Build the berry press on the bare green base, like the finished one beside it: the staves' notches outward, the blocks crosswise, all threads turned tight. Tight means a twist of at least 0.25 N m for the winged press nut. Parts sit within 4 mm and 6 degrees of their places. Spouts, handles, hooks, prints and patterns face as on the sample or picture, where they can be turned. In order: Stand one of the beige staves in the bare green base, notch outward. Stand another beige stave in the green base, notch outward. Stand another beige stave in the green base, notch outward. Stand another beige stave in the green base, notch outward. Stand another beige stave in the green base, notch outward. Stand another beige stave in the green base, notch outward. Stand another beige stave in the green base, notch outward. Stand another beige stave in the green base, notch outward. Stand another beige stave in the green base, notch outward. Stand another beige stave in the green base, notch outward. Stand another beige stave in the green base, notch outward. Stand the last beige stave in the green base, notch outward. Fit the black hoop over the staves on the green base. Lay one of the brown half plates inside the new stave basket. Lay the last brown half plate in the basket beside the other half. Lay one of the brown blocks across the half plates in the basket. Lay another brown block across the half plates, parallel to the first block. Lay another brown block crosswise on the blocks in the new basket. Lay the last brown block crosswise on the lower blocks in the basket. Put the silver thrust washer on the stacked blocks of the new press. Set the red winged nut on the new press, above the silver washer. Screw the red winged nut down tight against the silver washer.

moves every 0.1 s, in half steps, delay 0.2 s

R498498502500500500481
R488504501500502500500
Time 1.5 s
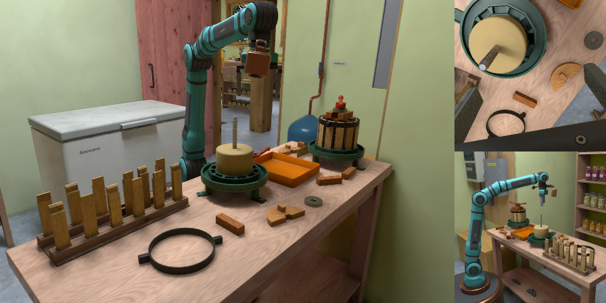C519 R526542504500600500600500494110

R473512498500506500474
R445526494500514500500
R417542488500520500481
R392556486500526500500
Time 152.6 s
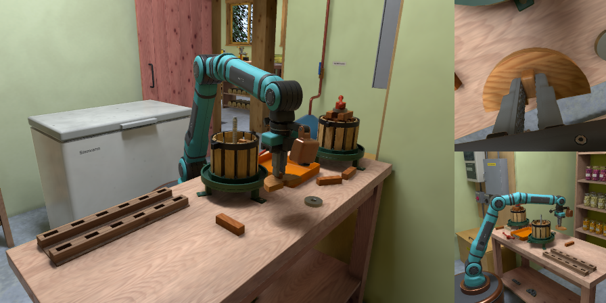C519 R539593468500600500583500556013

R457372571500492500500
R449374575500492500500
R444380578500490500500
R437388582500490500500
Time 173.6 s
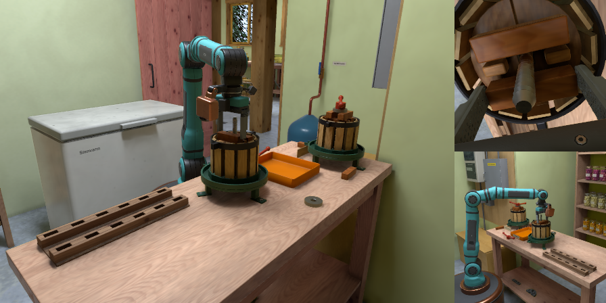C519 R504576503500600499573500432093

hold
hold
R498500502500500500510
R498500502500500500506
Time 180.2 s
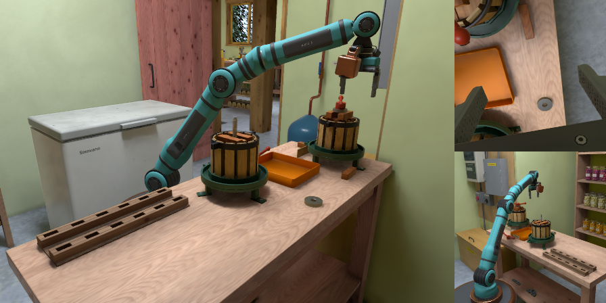C519 R618547534500600500576500435093

R499586504500500500474
R499610506
R499624504
R499632506
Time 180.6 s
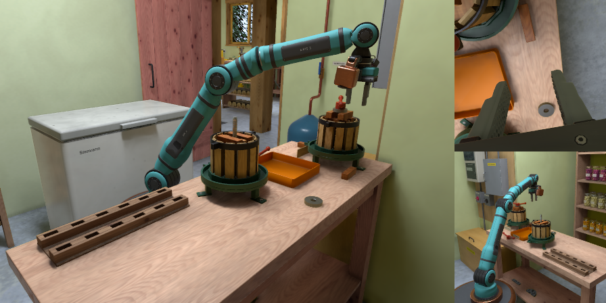C519 R618557534500600500576500435046

R497634505
R499634506
R499636504
R499634506
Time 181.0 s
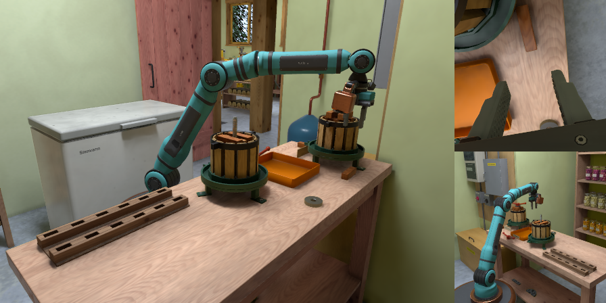C519 R618581535500600500576500435046

R499632504
R499626506
R499614504
R499590504
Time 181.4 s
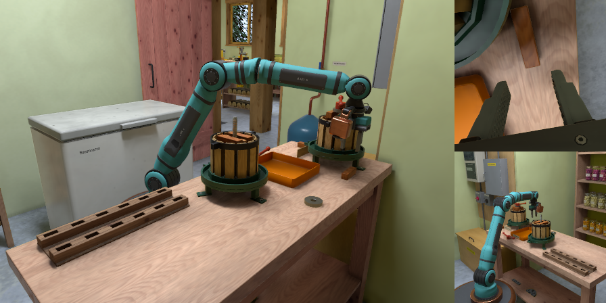C519 R618603535500600500576500435046

R497564503
R498534502
R498514502
hold
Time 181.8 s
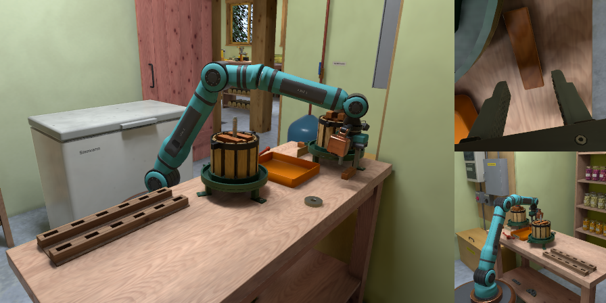C519 R618616535500600500576500435046

hold
hold
R498514500
R498530500
R498542500
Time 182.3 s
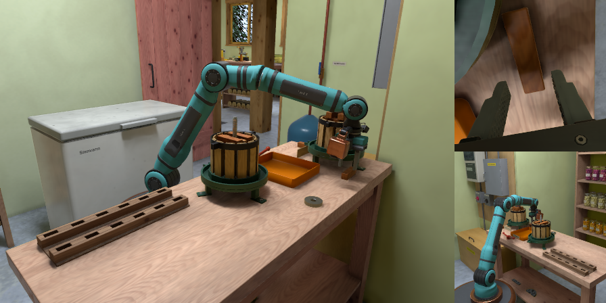C519 R618617535500600500576500435046

R498538500
R498524502
hold
hold
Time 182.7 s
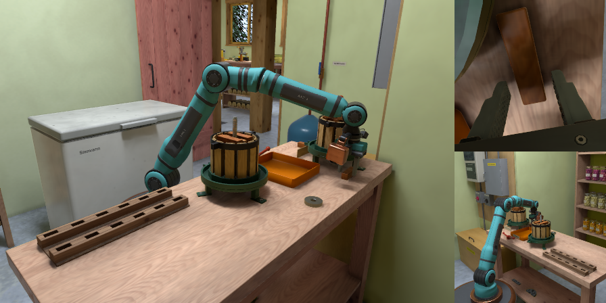C519 R618623535500600500576500435046

R498498502500500500460
R498498500500500500460
R498498500500500500460
hold
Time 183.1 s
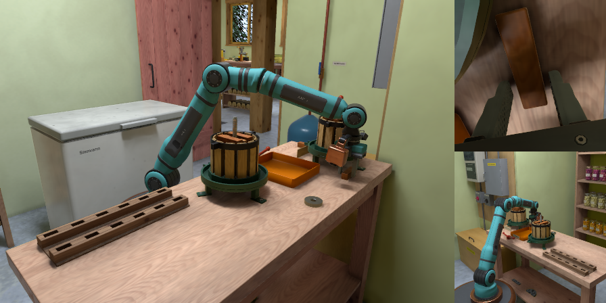C519 R618624535500600500576500435029

R498494502
R498480502
R496462499
R483440488
R464428475
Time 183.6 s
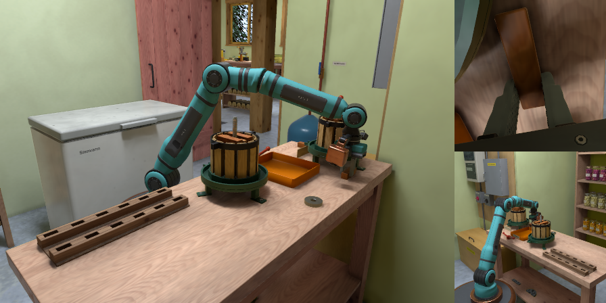C519 R618623535500600500576500435025

R437418465
R411412463
R392408467
R380412476500502500500
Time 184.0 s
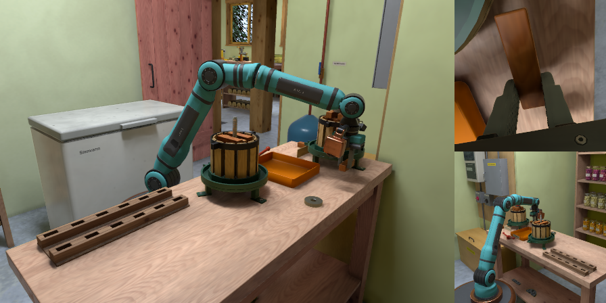C519 R610611530500600500576500435025

R374416488
R370420495
R369422501
R366424504
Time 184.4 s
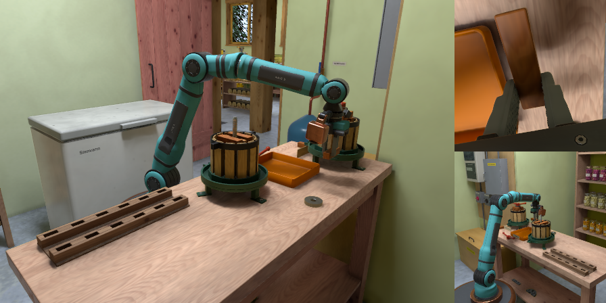C519 R591597527500600500576500435025

R366428508
R365430510500502500500
R363432511
R363432511
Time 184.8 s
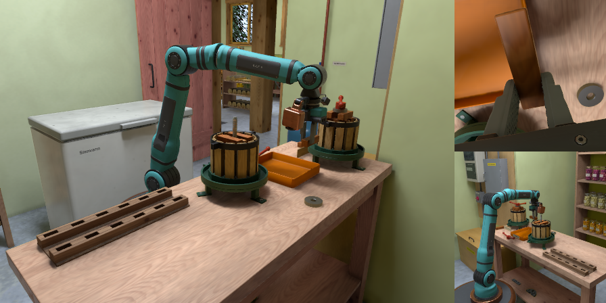C519 R572587527500600500576500435025

R362434507498502502500
R362436507
R361438503
R360438499500502500500
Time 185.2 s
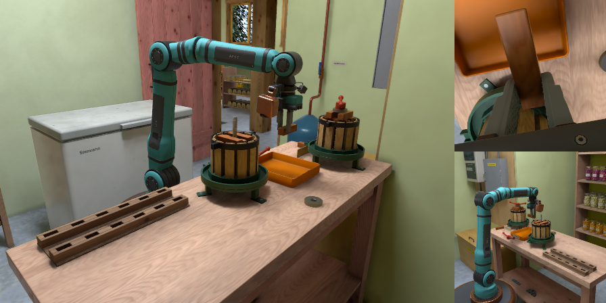C519 R547576529500600500575500433025

R359440493
R360442487
R360446479
R363452468
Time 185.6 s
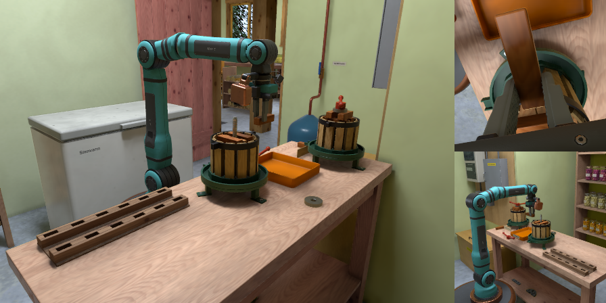C519 R525566528501600500574499433025

R370460450498502502500
R382474433
R411494418
R445514412
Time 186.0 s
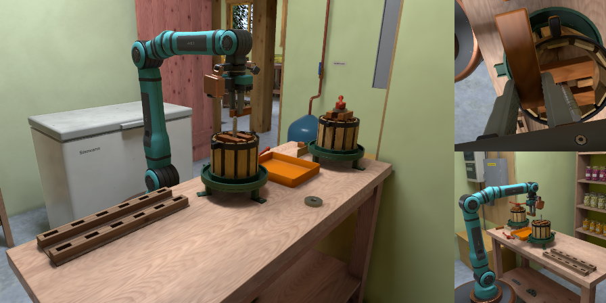C519 R506560522501600500574500432025

R478526421
R499528441
R505518466
hold
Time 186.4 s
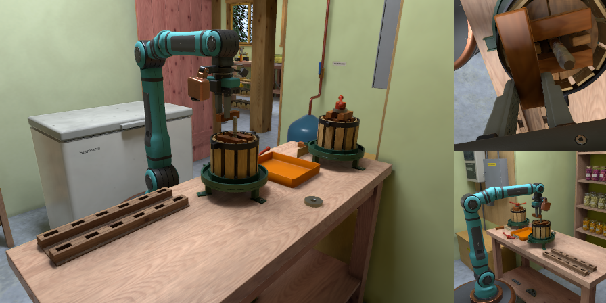C519 R498563508500600500573500432025

R501500496
hold
hold
hold
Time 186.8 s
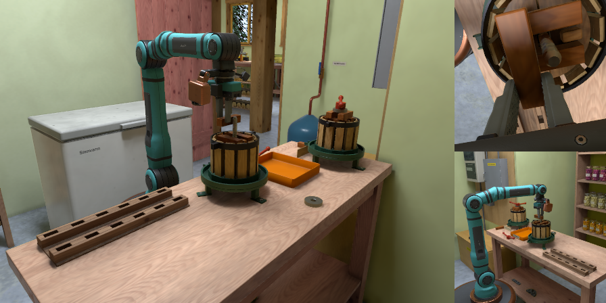C519 R498564506500600500573500432025

R498506502
R498516502502502498500
R498526502
R498530502
R499532504500500500500
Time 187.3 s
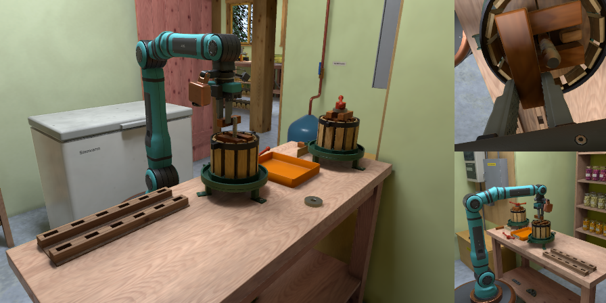C519 R498566506500600500573500432025

R498532502
R498526502
R498520502
hold
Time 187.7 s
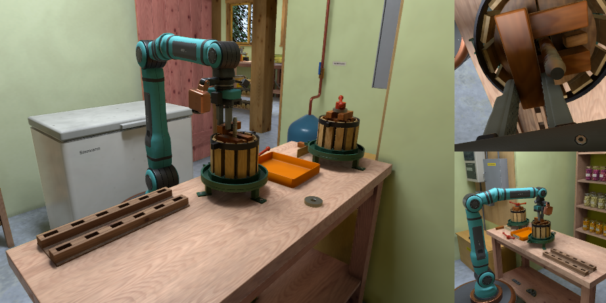C519 R499571506500600500573500432025

hold
hold
R498500502500500500510
hold
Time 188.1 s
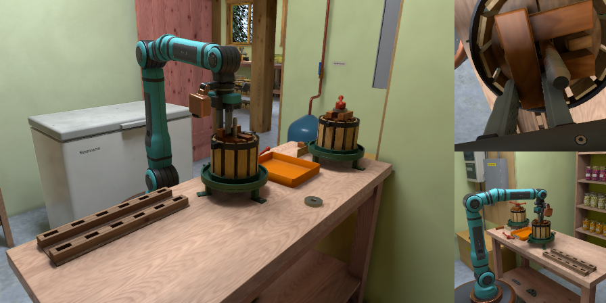C519 R498573506500600500573500432025

hold
hold
R498494502
R498478502
R497458503
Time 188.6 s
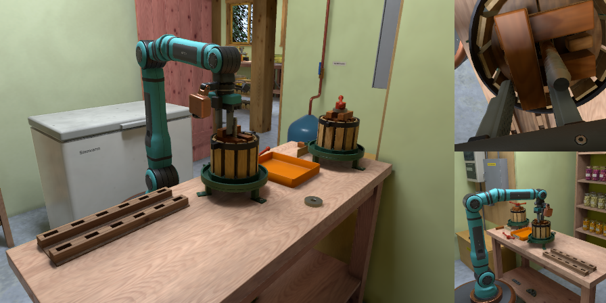C519 R499574506500600500573500432035

R485428507
R473404516
R468396538
R471404562500502500519
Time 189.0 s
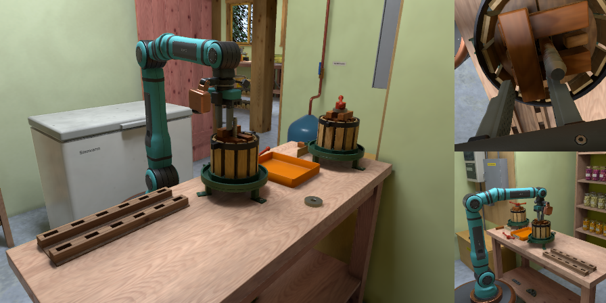C519 R498567506500600500573500432035

R496428591
R523454612500502500526
R551482624500502500500
R570502628500502500518
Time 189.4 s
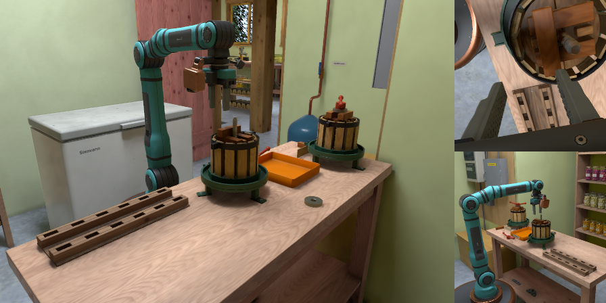C519 R495553516500600500572500431064

R582518625
R589528621502504500519
R593536618
R596540614
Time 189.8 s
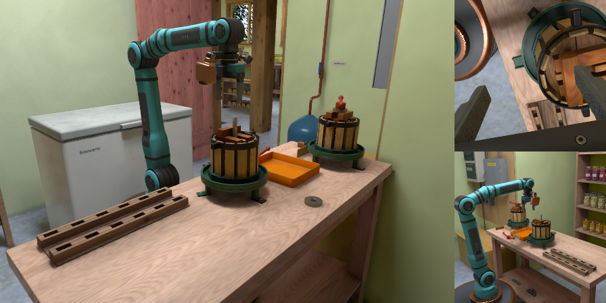C519 R506553536500600499572500430101

R598544613502502500500
R599546609
R601550608502502498500
R600552606502502498500
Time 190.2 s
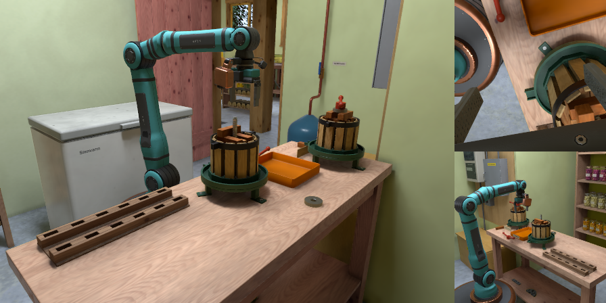C519 R521559554499600500570500429110

R602556604502504498500
R602556604
R601558602
R601560602500502500500
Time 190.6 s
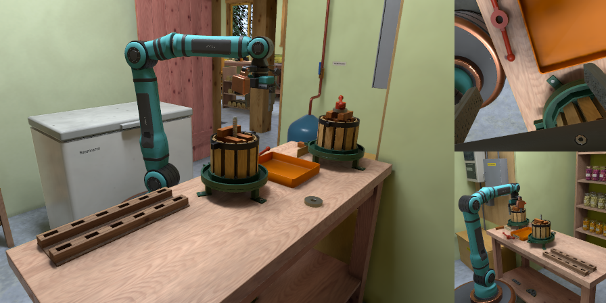C519 R537568570500600500569500428110

R601562600
R601564600500504500500
R600566598
R598568599
